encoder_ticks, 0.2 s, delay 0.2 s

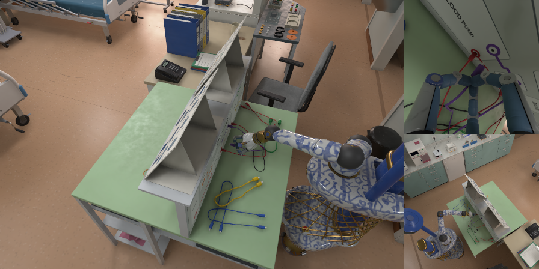R joints 109 -55 103 109 80 33 27, 628 101 123, 62 -12 -77, 23 -92 33, 0, tips 0 -8 132, 7 2 129, -4 7 134. Torso joints 468. Base. Camera 532 962 1185, 21 -62 -75, -95 -32 0
3293,1425,3216,3293,2959,2420,2354,0,0,-8,132,7,2,129,-4,7,134,468,0,0,2048

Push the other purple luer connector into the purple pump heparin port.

3334,1385,3220,3226,2936,2439,2424,0,0,4,124,-4,-3,121,12,-6,119,468,0,0,2048
